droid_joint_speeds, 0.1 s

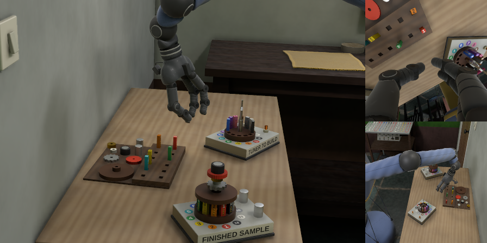R joints 117 12 -128 80 -76 47 -81, 804 -67 151, -32 -2 -95, -61 -76 22, 21, tips 0 -14 177, 15 20 178, -15 39 178. Torso joints 565. Base. Camera 789 1602 718, 2 -94 -33, -100 -3 4

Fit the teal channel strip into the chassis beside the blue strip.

[-0.33, 0.18, 0.54, -0.27, 0.04, -0.23, 1.65, 0.86, 0.000, 0.000, 0.000, 0.000, 0.000, 0.000, 0.000, 0.000, 0.000, 0.000, 0.000, 0.000, 0.00]
